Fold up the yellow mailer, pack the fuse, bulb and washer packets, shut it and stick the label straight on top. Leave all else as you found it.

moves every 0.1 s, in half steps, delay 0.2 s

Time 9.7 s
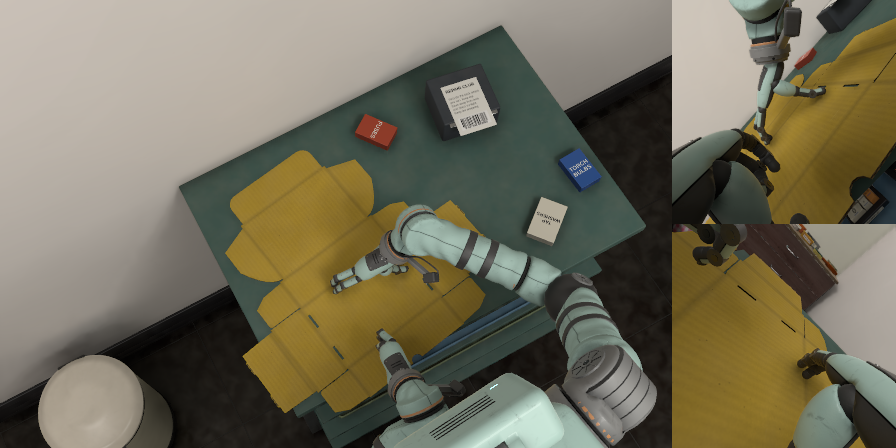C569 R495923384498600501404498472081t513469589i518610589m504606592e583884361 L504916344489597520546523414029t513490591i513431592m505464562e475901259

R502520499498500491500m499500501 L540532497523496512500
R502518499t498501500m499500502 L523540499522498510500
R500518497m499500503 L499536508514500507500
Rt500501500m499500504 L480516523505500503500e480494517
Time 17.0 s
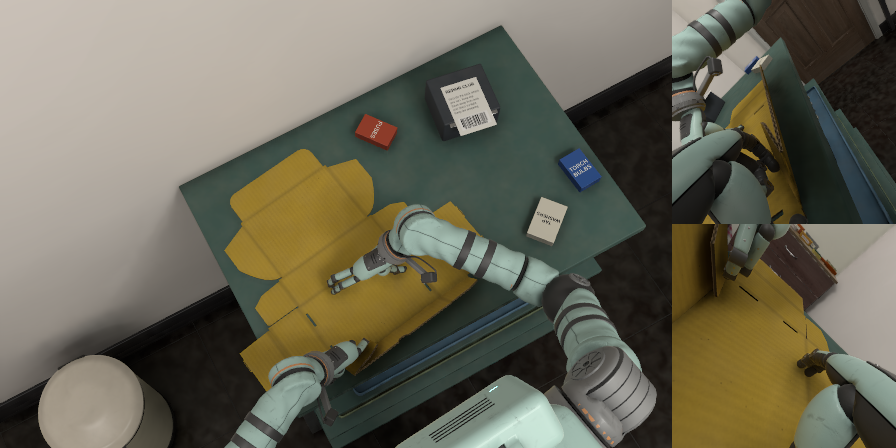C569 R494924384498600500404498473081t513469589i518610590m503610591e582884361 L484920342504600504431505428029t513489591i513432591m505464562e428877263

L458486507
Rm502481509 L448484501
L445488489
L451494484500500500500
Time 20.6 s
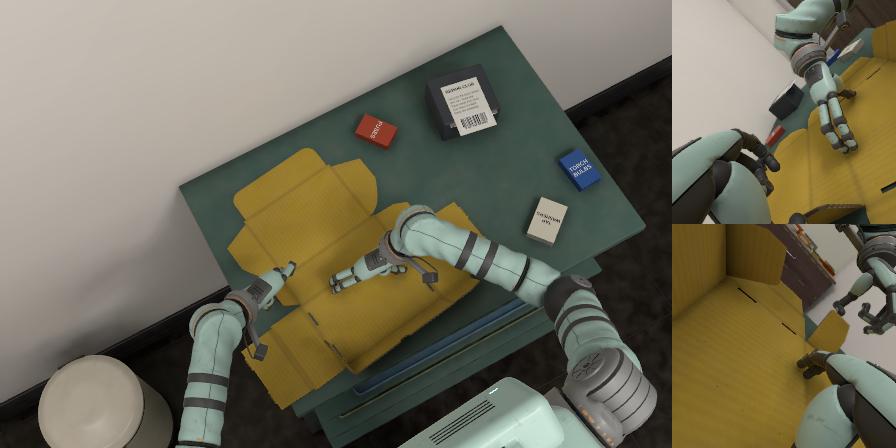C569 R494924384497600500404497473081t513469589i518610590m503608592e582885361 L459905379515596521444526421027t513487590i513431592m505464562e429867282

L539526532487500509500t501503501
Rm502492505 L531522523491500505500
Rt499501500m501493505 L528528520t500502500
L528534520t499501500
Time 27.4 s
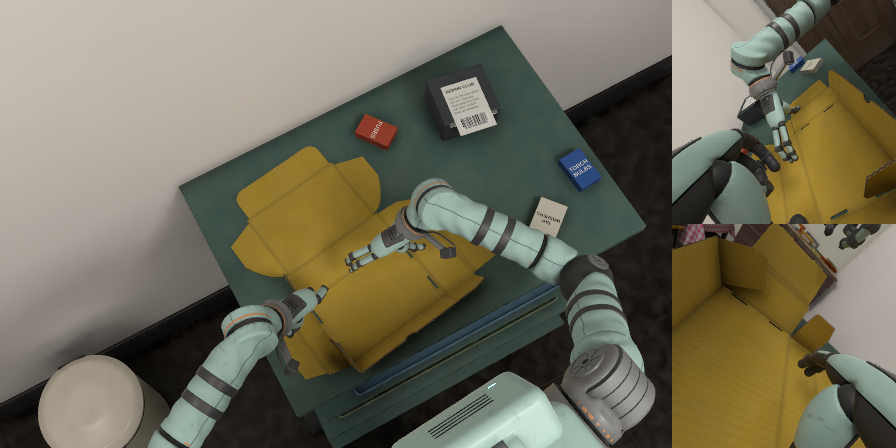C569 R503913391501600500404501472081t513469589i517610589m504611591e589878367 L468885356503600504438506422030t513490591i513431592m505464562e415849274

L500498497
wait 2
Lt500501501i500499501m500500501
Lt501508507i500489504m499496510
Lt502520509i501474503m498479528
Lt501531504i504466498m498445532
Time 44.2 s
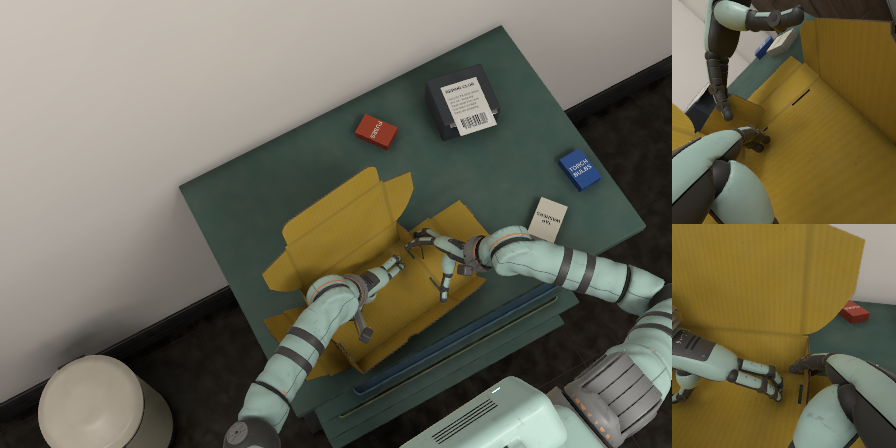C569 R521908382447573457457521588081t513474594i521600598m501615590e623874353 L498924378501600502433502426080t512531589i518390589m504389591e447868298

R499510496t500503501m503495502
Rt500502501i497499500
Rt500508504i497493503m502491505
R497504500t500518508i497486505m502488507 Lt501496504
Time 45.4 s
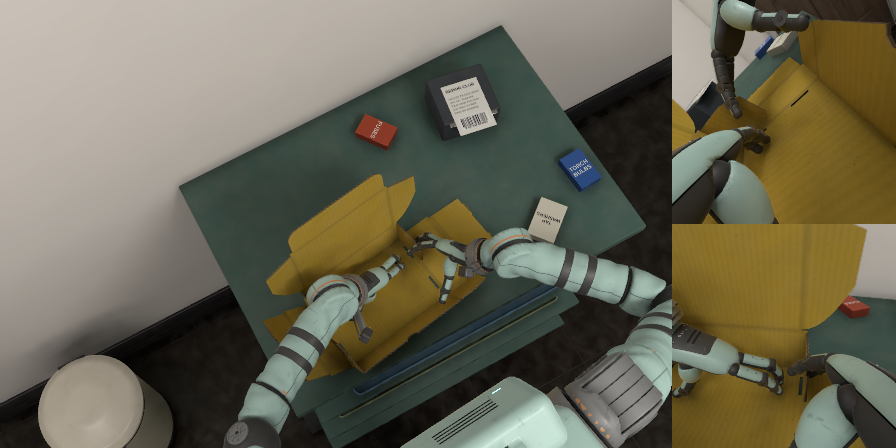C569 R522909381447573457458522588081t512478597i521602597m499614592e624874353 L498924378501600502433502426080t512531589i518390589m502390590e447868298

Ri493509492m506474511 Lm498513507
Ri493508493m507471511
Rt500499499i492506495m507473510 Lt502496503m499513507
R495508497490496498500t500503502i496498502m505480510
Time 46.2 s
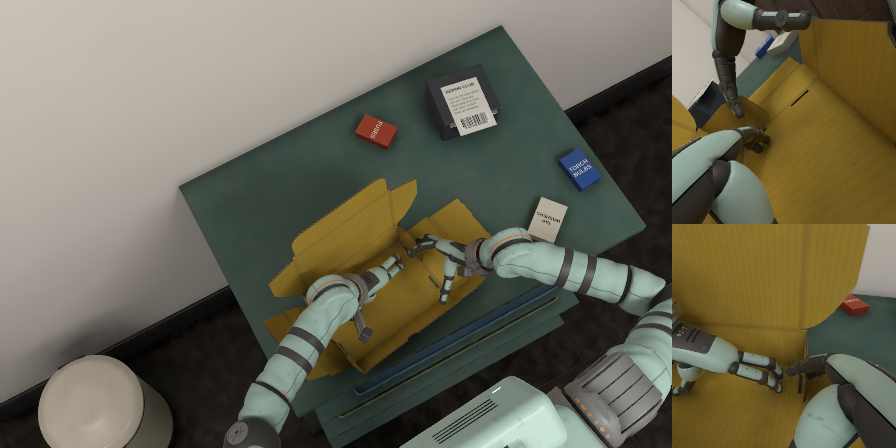C569 R522909380449572453459527587081t512484600i521591602m499611595e623873354 L498924378501600502433502426080t513531589i518390589m502389590e447868298

R496510498485496495500
hold
Lm499513507
hold
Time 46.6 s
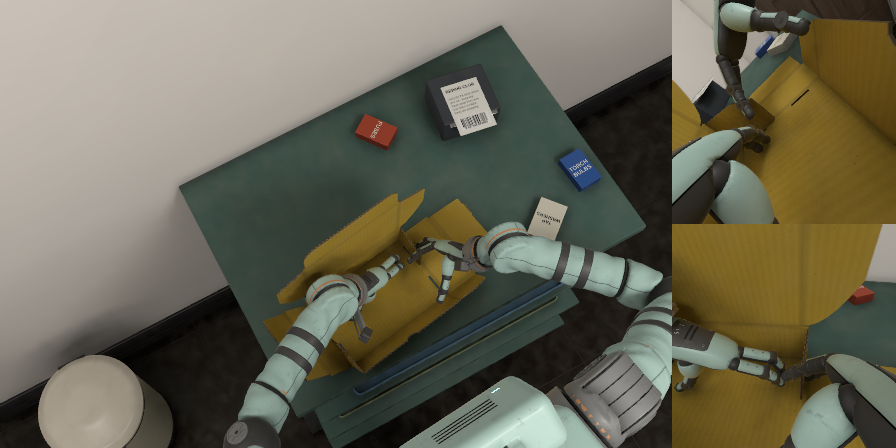C569 R522909380451571450459532585081t512485601i522589604m499610596e622872356 L498924378501600502433502426080t513531589i518390589m503389590e447868298

hold
L487484488493498504500
R497508497492498497500i495505498m504484507 L479450479491494505500
R497504497488498495500i494507497m504481508 L486430475488484508500t500499500m501504502
R497500497483498493500i493508496m505478508 L495430470484476512500t499503497m501492496
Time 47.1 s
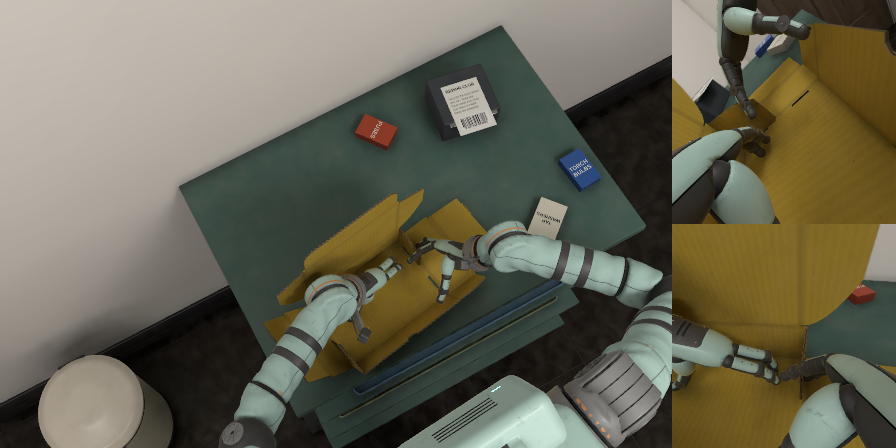C569 R522910380451571450459532585081t512485601i523588604m499608597e623872356 L496919376499600499435499424080t514528592i518390589m502400597e443866297

R497500497i492509495m505476508 L498436464481474511500m501489494
R499504496490498498500i491510495m506475507 L496446459481474511500m501491495
Ri491513494m506473507 L486468438484474509500
Ri490514494m507471507 L477492422485478507500
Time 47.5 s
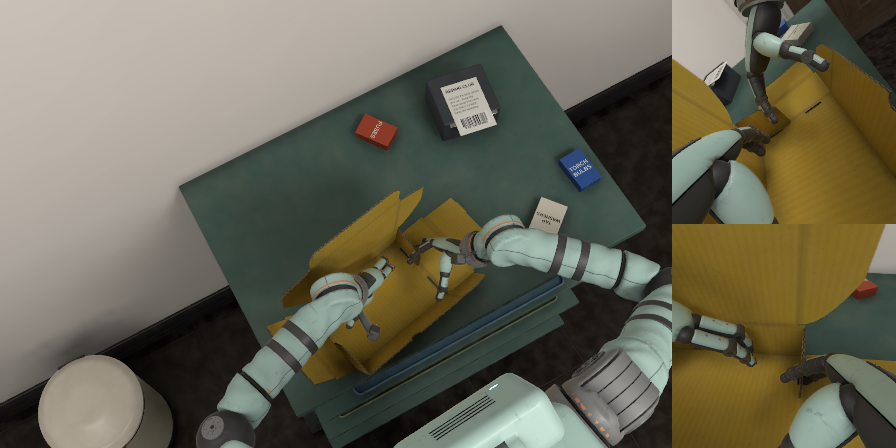C569 R521909380453570446460537583081t512485601i522586604m498605599e622870359 L494906368492599486451484415080t513531589i518390589m503391592e438856299

R499506496i489515493m507469507 L479520439487486506500
Ri490515492m508467506 L484538472487492503500
Ri489515492m509465506 L480534507491496502500
R500506497493500501500i488516491m510463505 L477522531
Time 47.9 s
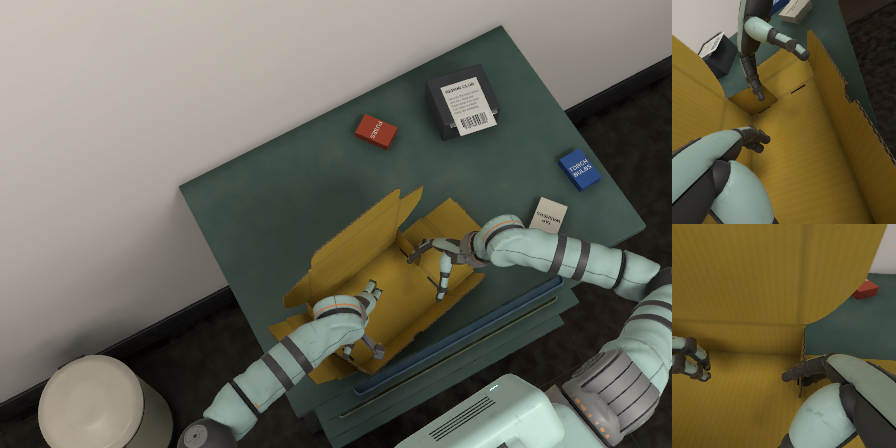C569 R521909380453570446460537584081t512485601i521587604m497604599e622870359 L489910357490596475462473411080t513531589i518390589m503390591e433856295

R500510494500500503500i488518490m510461505 L475520538
R501516492508498506500i487516490m509462503 L478520533
R501520492509498508500i486516490m509463502 L486514517
R500518494508500509500m509462502 Lt499500500
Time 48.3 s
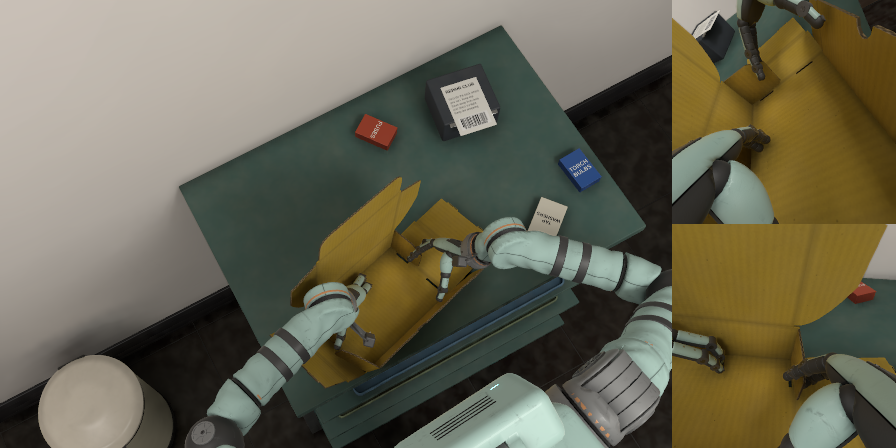C569 R521909380451572451459530586081t512485601i521591603m498600601e623872356 L485914364490596475462473411080t514531589i518390589m505389590e435857297

Ri485516489m510462501 L499504498498500501500m498501501
R499510496494500502500i484513489 L499502498
Ri483512490m511463501
Ri482510490 Lm498502502
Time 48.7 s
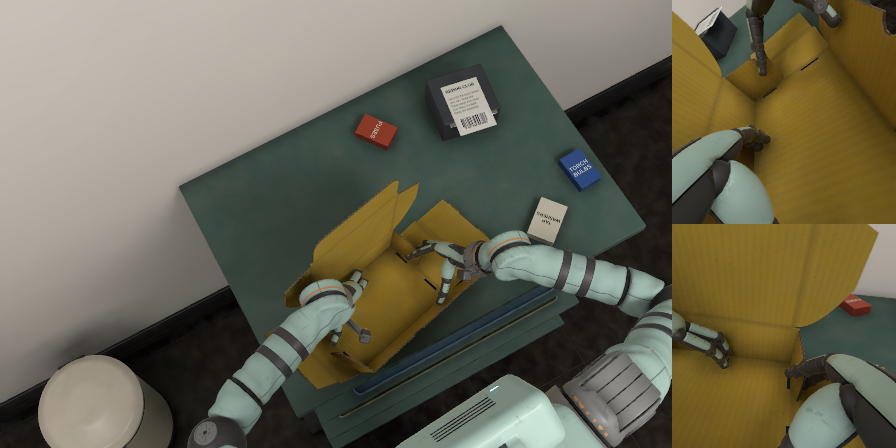C569 R521911380448574457458521588081t512485601i522596601m498597601e624875352 L484915365489596475462473411080t513531589i518390589m504388590e436858297

Rt500498499i482513488m512465501 L500502497500498500500
R495506488489500502500t500493496i481518481m514472499 L503512495506494498500
R487506482487500501500t502491495i481515482m515475499 L506522492513488494500m499502502
R482502479487502501500t501492495i480513482m516476499 L506528489518484493500
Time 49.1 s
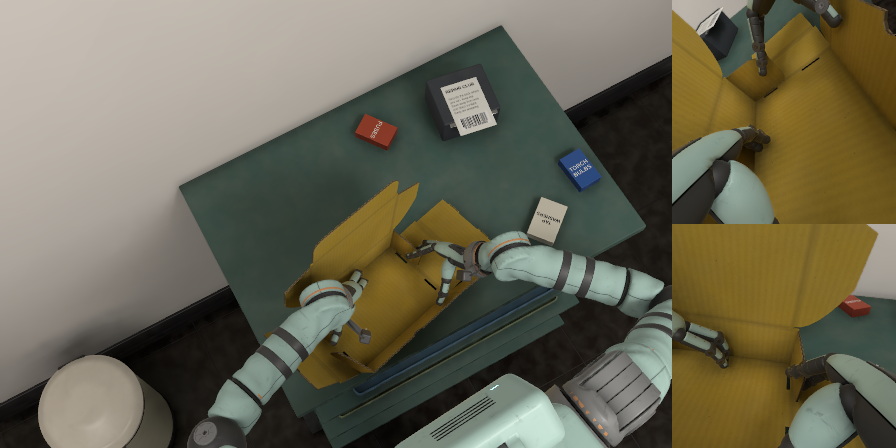C569 R521911380448574457458522588081t513483600i521597601m497598601e624875352 L485916365491597478464476410080t513531589i518390589m503389590e435859295

R476500478489502502500t500494496i480512482m517473501 L509532489520482493500
R472498477487500503500t499498498i479514483m518469504 L511534491520482493500
R470496478486500502500t499500499i480514485m520467506 L509534492517484496500m502501502
R470496481487502503500i480515486m521464507 L508530493510490496500m503502502
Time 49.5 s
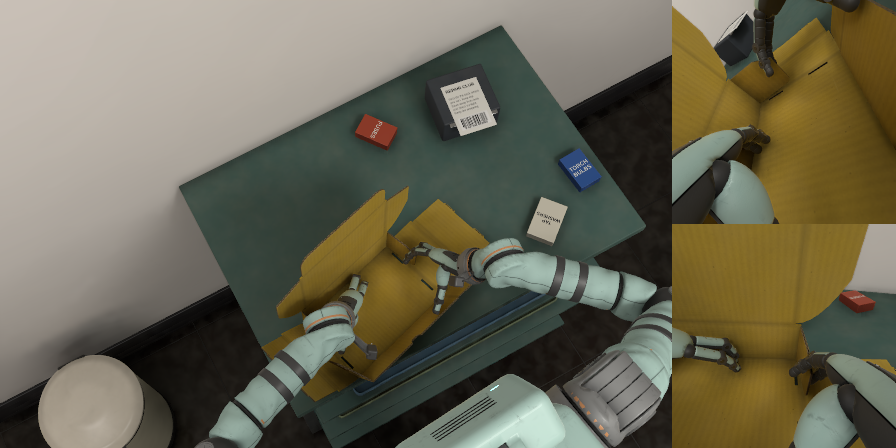C569 R517910376448573456461525589081t513475595i518596596m494609593e620877352 L487922364498600494475494403080t513531589i518390589m501389590e435868287

R473498484489502502500i481516486m522461508 L506524498503498497500m503503503
R483500493490504504500i482517486m522460508 L502518506497508500500
R494502502493508504500i483517486 L499516514496514501500i500501501m504506505
R501502510493510504500i483518486 L498516523496518501500m504507505
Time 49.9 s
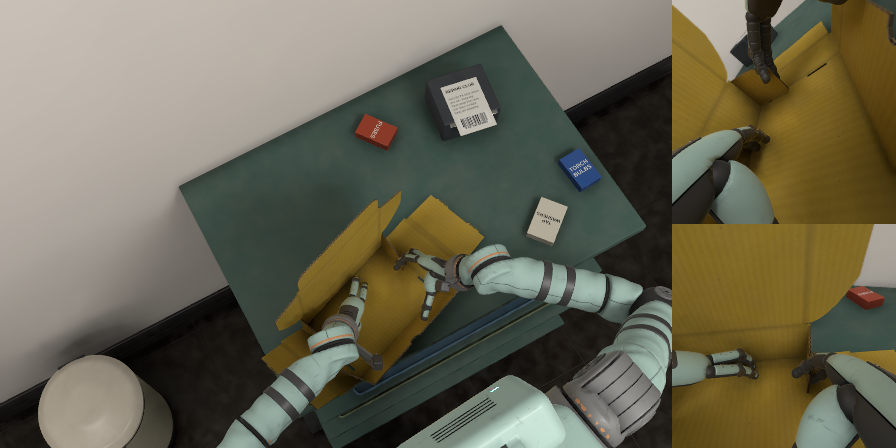C569 R512909373446572456464528589081t513476595i516597596m493609593e616880353 L488924364500600501478501403080t514532588i518389589m501386589e436872285

R503506513491512502500i483518485m520464505 L498516525496520501500m504508505
R503506513493514501500i483520483 L498516525496518501500t497499501i501502501m505509506
R504506510494512502500 L499516520496516501500t496499501m505510506
Ri481519482 L499516511496512501500t495499501
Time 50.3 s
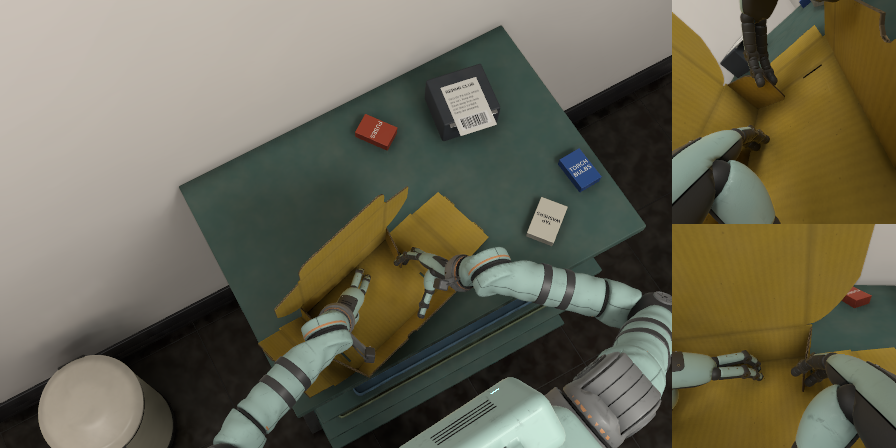C569 R513909376441571462474528592081t513476595i518600597m496603596e616881351 L487924370500600501465501406080t516532588i518389589m503386588e436868289

R501506504493502501500i481518481 Lt494499502m504511507
Ri480518481 Lt494498502m504511507
Rm518467504 Li500502501m504512507
R498504504i479518480 Lt493498501m504512507
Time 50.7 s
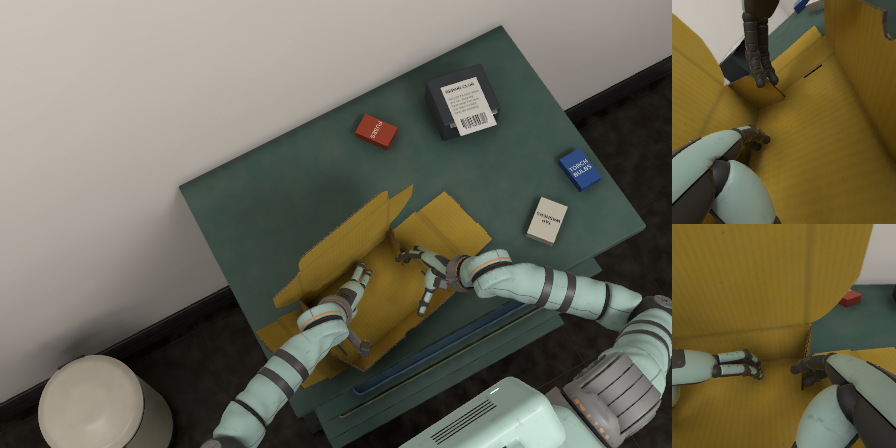C569 R513909376441571463475528593081t513476595i519601597m497603596e616882350 L487924371500600501463501407080t515532589i518390589m503387589e437867291

R495504507493498501500m518467505 Li500501502m504513508
R491506511493496501500
R489506512494494502500i478519479 Lt495498502
R489506512494494502500i478520478m518469504 Li501501501m505514508
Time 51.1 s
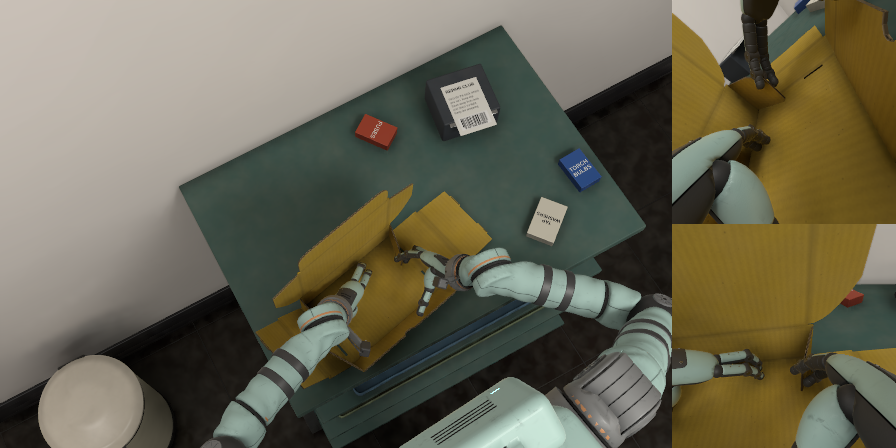C569 R512909376442571461473528592081t513476595i519600598m497601597e615882352 L487924371500600501463501407080t512532588i518390590m503387589e437867291

R489504512493494501500i478520477m518471503 Lm505515508
R488502508494494500500i492502495m506502500
Ri507486514m496523497 Lt497498502m504515508
Ri510482517m493530496 L502518493i500501500
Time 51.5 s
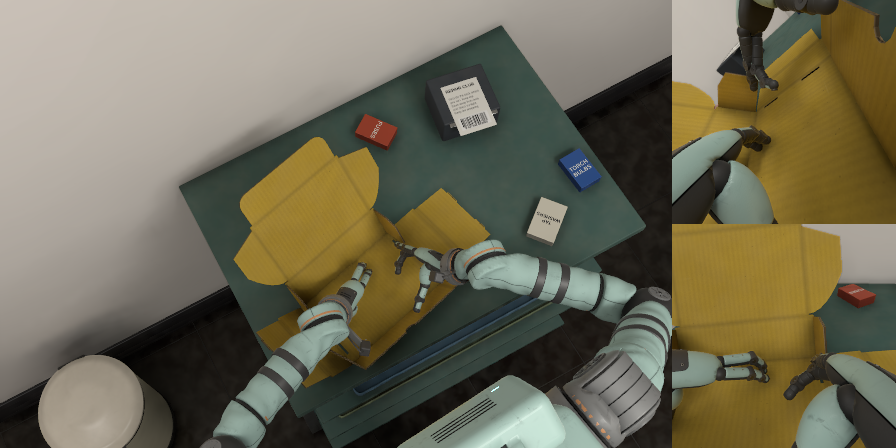C569 R510909378443570457468530590081t513476595i508621579m510572603e613881354 L487924372500600502463502407080t511531589i518390590m504388590e436867291

R500496500i508483515m494526495 Lt498498502
Ri503492505m497515496 Lm504516508
Ri502499500m498506498
R501486502500496500500t500498499i501505496m499505497
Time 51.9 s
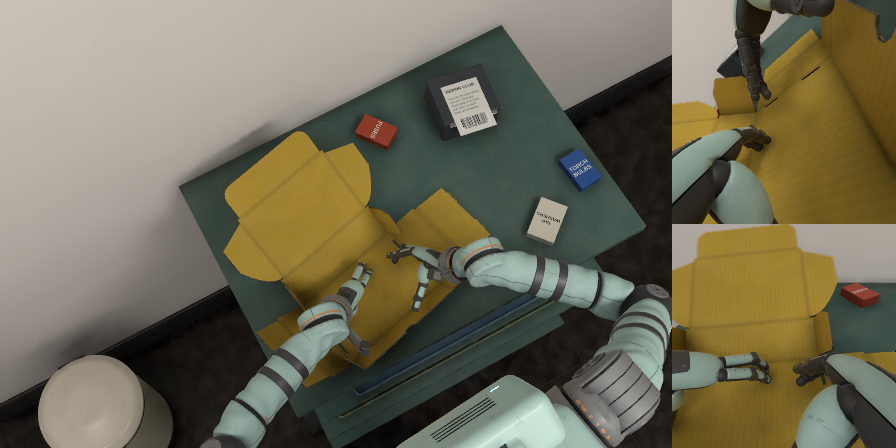C569 R510909378443570456468530590081t513476595i518602598m503600598e613881355 L487924372500600502463502407080t512531589i518391590m504388590e437867291

R505448506500490500500t500493494i500509491m500509493 Lt499498502m503516508
R506422519499484496500i500506494e500452548 L503518495493508501500m503517508
R500426543496480493500i499506493 L507518496493520501500i499500500
R493442565493476492500i499503496m501502498 L513518497494528502500
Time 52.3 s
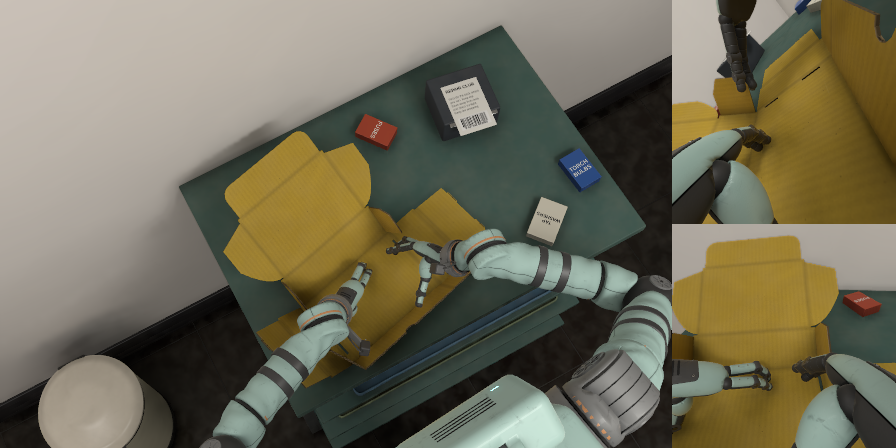C569 R511900380447571453463531587081t513470591i518607593m503609593e614874360 L487924372500600502462502408080t512531589i518391590m503388590e437866291

R484462583495476494500 L514518498494532502500
R477484589495478494500 L511518498493530501500t498498502i500499500m505515508
R468502589495480494500
R470508572496484495500
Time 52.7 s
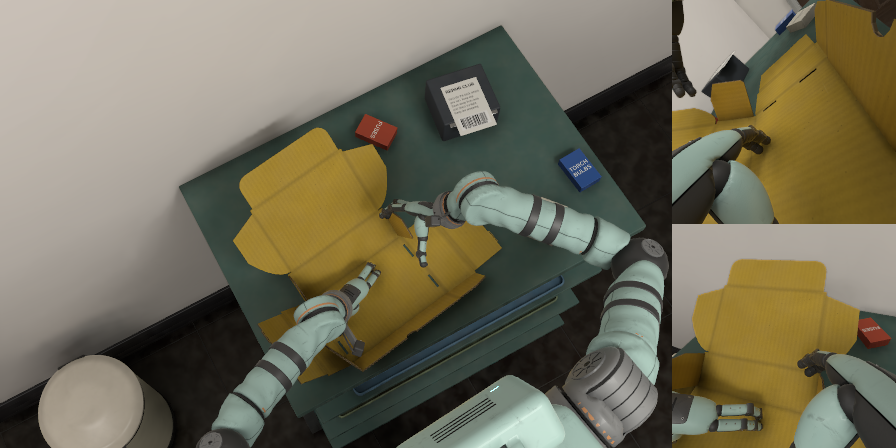C569 R508891399462571440448538577081t513469589i517610589m504611591e604864373 L490924373501600502444503417080t513531589i517390590m503392591e437863294

R483506536 L500520494493504504500m504512507
Lt497498502m503512507
Lm502511507
Lm502511507
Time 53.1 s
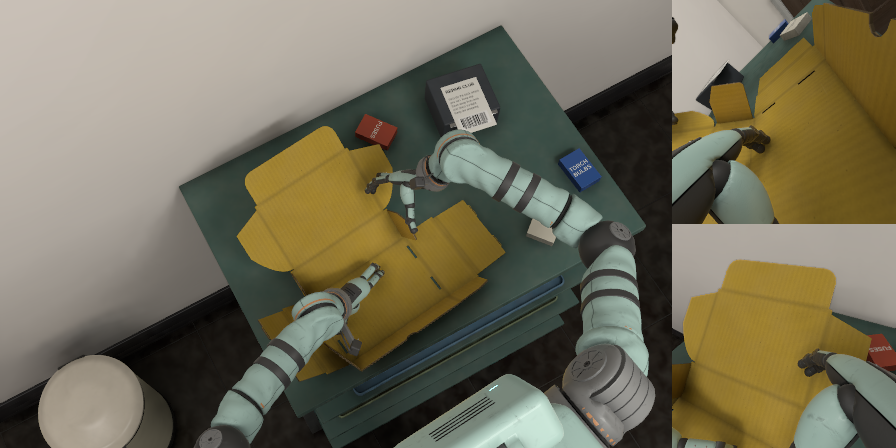C569 R505893406467570437445539573081t513469589i517610589m504611591e595862377 L490924373501600503443503418080t514531589i518390590m505392591e437863294

Lm502510507
R500502500t500501502i500498502m500498502
R513516494500506500500i500499501m500499500 L500520494m502509507
R529532485500516500500t500507505i500495503m500497501e540526476
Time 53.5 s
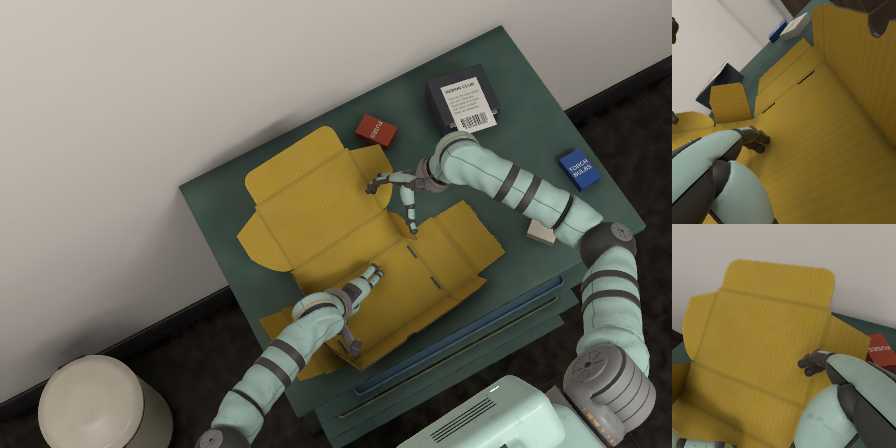C569 R505893406467570437445539574081t513469589i517610590m504610591e595863377 L490924373501600503443503418080t513531589i518390590m504392592e437863294

R535538480500518500500t500502502i500498502m500498502 Lm502508507
R533536480500514500500t500505503i500497502m500498501 Lt496499501m502508506
R522526483500508500500t500498498i500501499m500501500 Lm502507506
R512518487t500501500i500499501m500499500 Lm502507505
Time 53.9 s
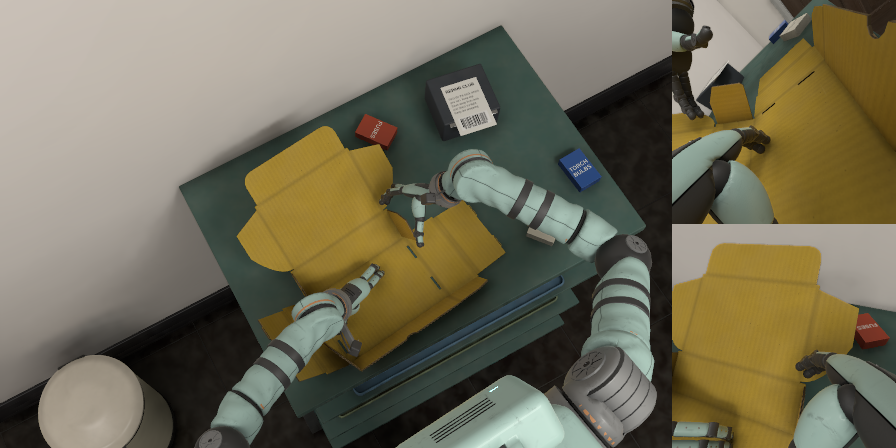C569 R511901401460571442454539580081t513473593i517606592m504608593e604867371 L490924373501600503443503418080t513531589i518390590m504391592e437863294

R508512485t500506504i500495503m500497502
R510510481t500511507i500492505m500495503 Lm501506505
R510506472501502502500t500509505 Lm501506504
R508504464504504502500t500494496i498503498m501500501 Lm501505504
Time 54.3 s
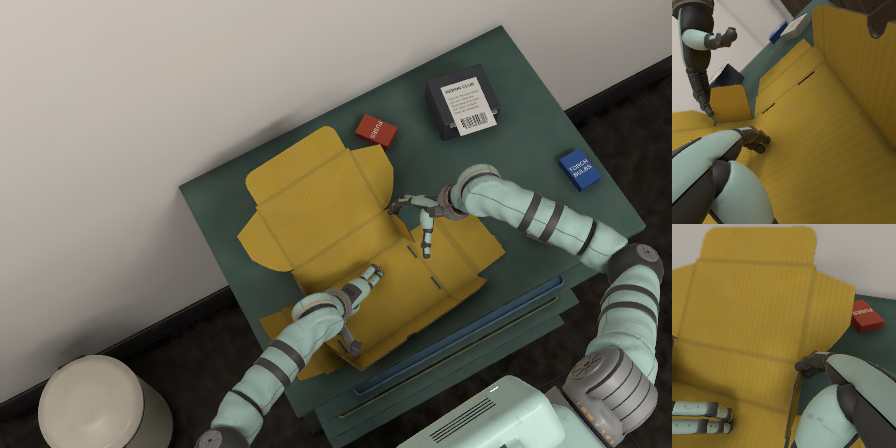C569 R514904397458571443455538581081t513480597i520603595m502607593e608869368 L490924373501600503443503418080t513531589i518390590m504391592e437863294

R506508461504506505500i497506497
R503512463504506507500i496506496m503498502 Lt497499500m501504504
R501516462504510507500i495503498
R500518457501512507500t500498499i494500499m505492505 Lm501504503
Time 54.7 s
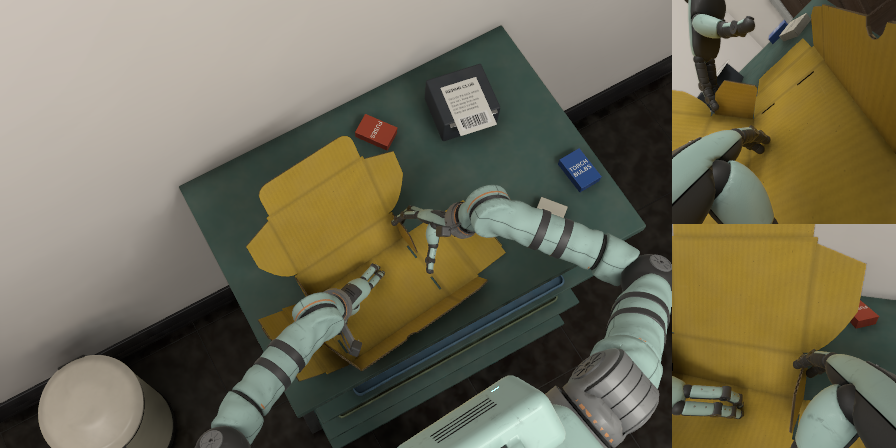C569 R515904390452573451458530586081t513473593i522609591m500614589e614871363 L490924373501600503443503418080t512531589i518390590m504391592e437863294

R499520459500512506500i493499501m505489507
R496522461500510503500i492498501m506487508 Lt499500501m501503504
R493524464498510501500i492497502m506485509 Lm502503504
R489524469498510501500i491497501m507483509
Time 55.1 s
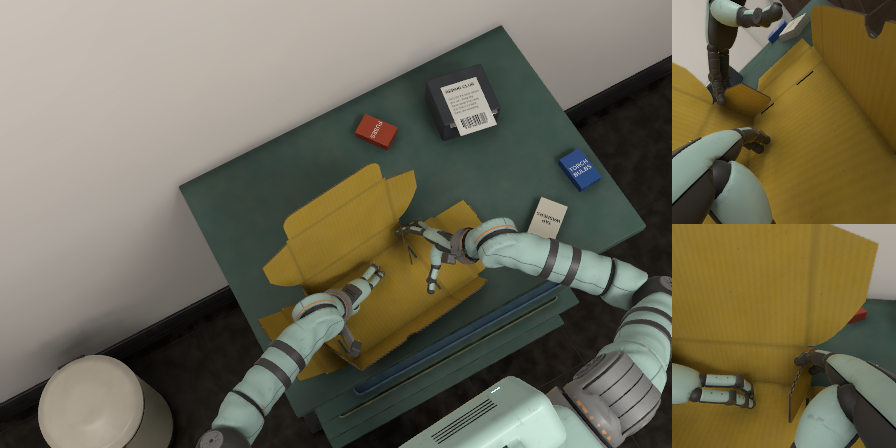C569 R516907383444573461467524591081t513472592i523609591m499614590e617877355 L490924372501600502443503418080t512531589i518390590m503391591e437863294

R491516481498506501500i490497501m507485508 Lm502503504
R494512490m508488506 L499518496t499499501
Ri488493505m508491504 Lt499499501
R498508494492498499500i487491505m508495502 Lm499507505
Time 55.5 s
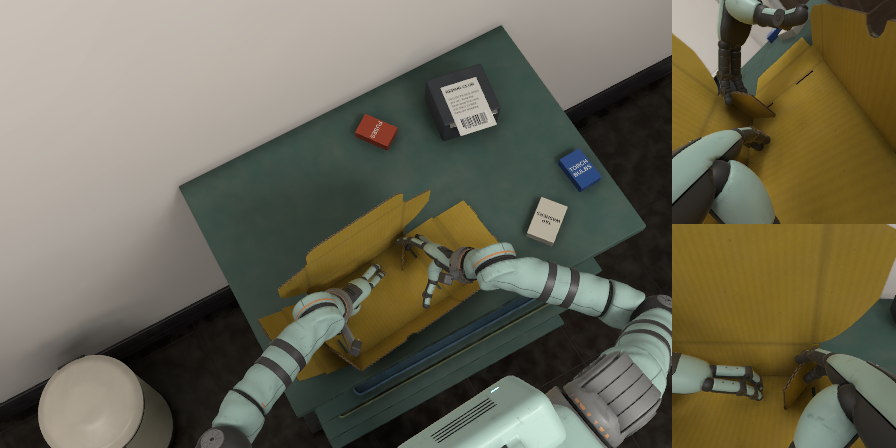C569 R514909380441573466471521594081t513472592i524612589m500601597e617882350 L490924372501600502442502418080t512532589i518389590m505386590e437863294

Ri486490506m508498501 Li500501500m499508505
Ri485488507m509501500 Lt500499501m499509505
Ri485488507m509502499 Lm498510505
Rt500497497i484490505m509507496 Li500501500
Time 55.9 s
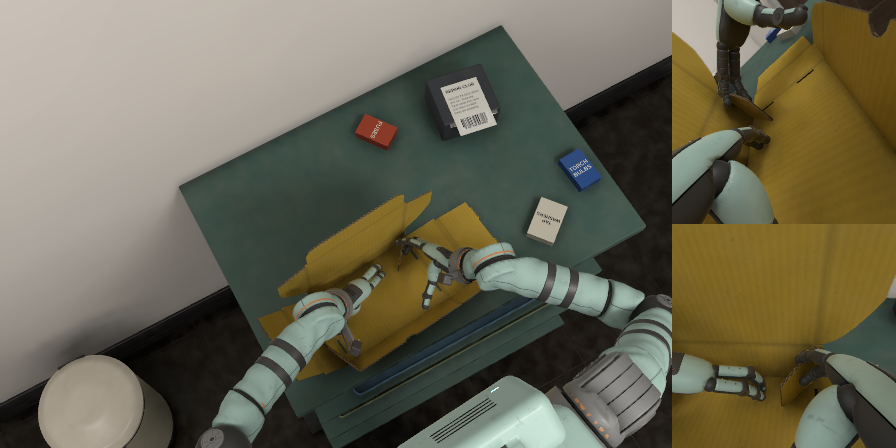C569 R514909380441573465471521593081t513472592i524611589m502599597e617882350 L490924372500600501442501419080t512531588i518390590m505386590e437863294

R503508492i483490504m510509494 Lm498511506
R507508486i482489504m510512493
R508506485i481488505m510513492 Lt501499502m497512507
R508506488i480487506m511513493 Lm497513507
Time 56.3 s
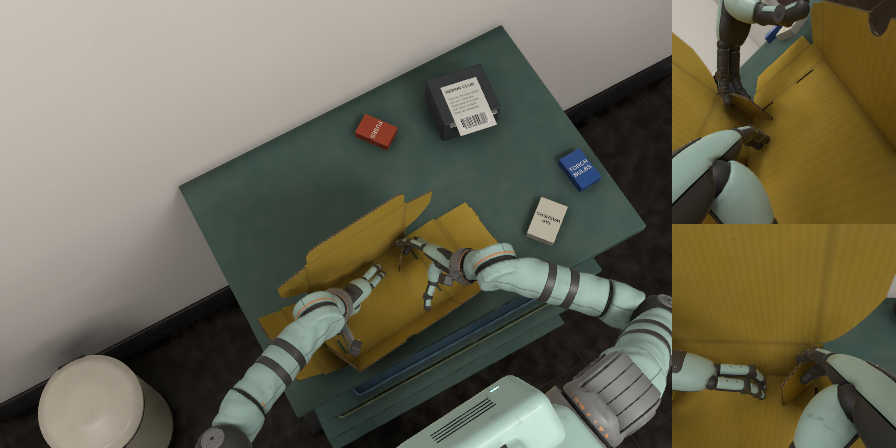C569 R515909379442573464470522593081t513469590i524612588m502603594e618881350 L490924372500600501442501419080t512532588i518390589m505386589e437863294

R503506495i479487506m512512493
R498506501m513511494 Lt501498502m497514507
Ri478487505m514512493 Li500501501
Ri477488504 Lm497515508
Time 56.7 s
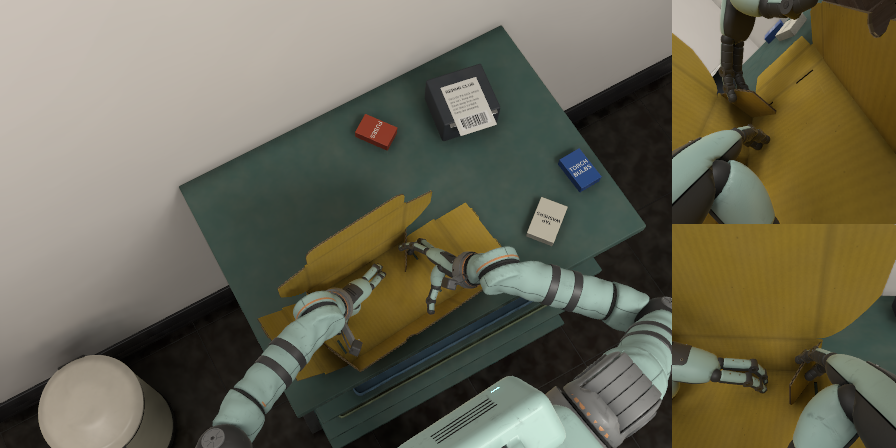C569 R516909378442573464470522593081t513469589i523610589m501607591e619881349 L490924372500600501441501419080t512532589i518390589m504386589e437863295

R497508500i477488504m515513493 Lm497516508
Ri476488504m516513493
Ri476487504 L497506497m497517508
Ri475487504m517513493 L503466495491496505500t502498502i501500501
R498506501m518512493 L511424491485494507500m498516507
R499506498 L522404483479492513500t500501500i500499500m501500500
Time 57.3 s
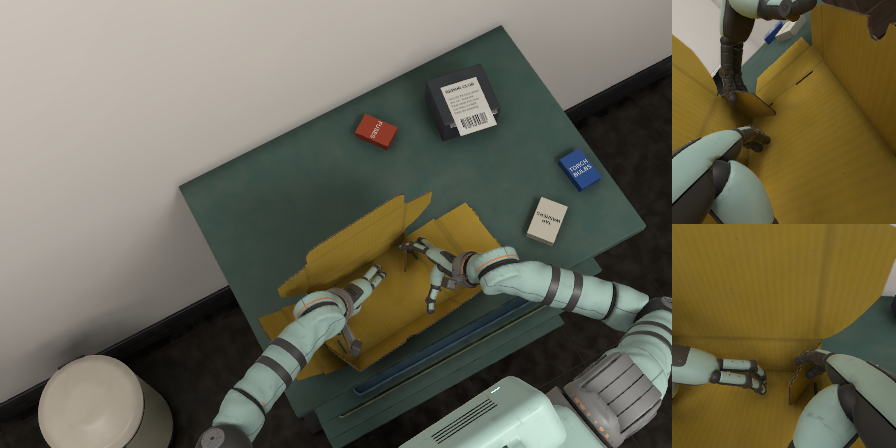C569 R516909378442573465471522593081t513469589i519606592m502617587e618881349 L491919372498600498443497418080t513530590i518390590m501400596e437861295

Ri486495498m513498500 L525412465475488517500t499501499m502489496e496418538
Ri492503496m499495504 L502446432478482514500m502488495
Ri504509495m489493507 L479480415484480509500m501491496
Ri507510495m486492506 L481494442490488504500
